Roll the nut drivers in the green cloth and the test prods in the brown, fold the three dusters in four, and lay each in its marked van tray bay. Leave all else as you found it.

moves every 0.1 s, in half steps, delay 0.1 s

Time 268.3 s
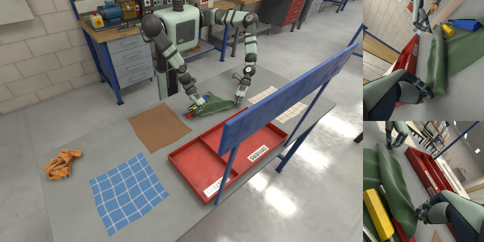C545 R525676450500600499577500436000t511539604i518543606m502538604r489539602e468567465 L585684475496600492545508589000t513464605i516454606m502462606r490461603e601591552

hold
R499500498
hold
hold
hold
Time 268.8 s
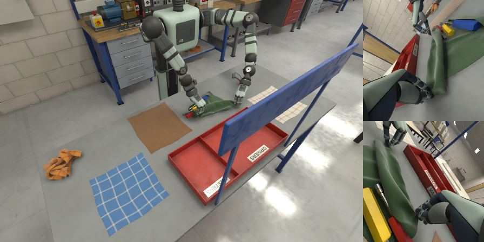C545 R526677448500600499577500436000t511539604i518543606m502538604r489539602e469569464 L585684475496600492545508589000t513464605i516454606m502462606r490461603e601591552

Rt505525486m502494496 Li500517492
Rt504516492i498488494m501499498r500504501 Lt502482491i501511495m502502497r499496500
Rt503497499i499502499m501511501r499514502 Lt501500498i501497499m501490500r499489500
Rt503485501i500512500m500515502r499520502 Lt499514500i499489500m500483500r499483500
Rt503482501i501514499m501516502r500512500 Lt499517501i499488500m500486500r500488500
Rt503480501i501513499m501511500r501507499 Lt499516501i499490500m500488499r501493499
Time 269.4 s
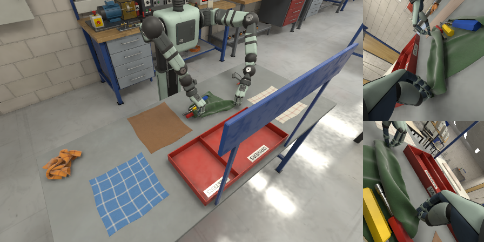C545 R526677448500600499577500436000t511536603i517548606m503547605r488550604e469569464 L585684475496600492545508589001t513466603i518451605m503453606r489452602e601591552

Rt500490500i500506499r501503498 Lt500507500i500496500m501494499r501495500
Rt500497500i500501500 Lt500501500m500497500
hold
hold
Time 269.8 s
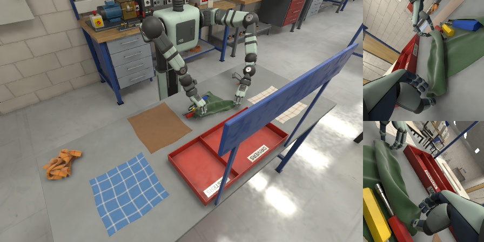C545 R526677448500600499577500436025t513520604i518558605m504557605r489558602e469569464 L585684475496600492545508589025t513479605i518442605m503442605r490442602e601591552

hold
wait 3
R498490501 L499488503
R496480501 L499478504
R496476501502500499500 L499472504
